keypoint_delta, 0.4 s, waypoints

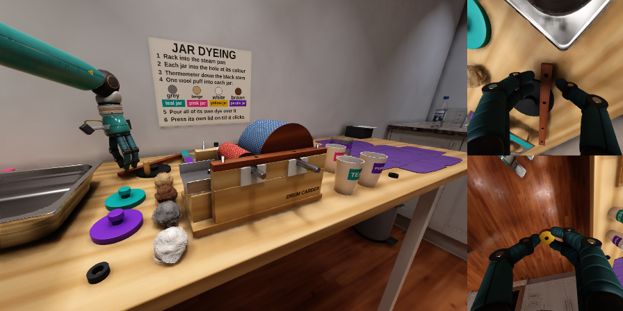R 344 19 129, -1 100 2, -22 -3 97, 13, tips 0 -15 144, 12 16 146, -12 14 146. L -339 179 493, 10 99 -6, -86 12 50, 33, tips 0 26 146, 12 -25 146, -12 -25 147. Base. Head 27 17. Camera 1084, 0 30 96, 100 0 0

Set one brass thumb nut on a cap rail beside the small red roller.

R500500500497499512503500488t500517492i500482492m500487495 L501520500496500502504499497t500500500i500499500m500500500 B500500500
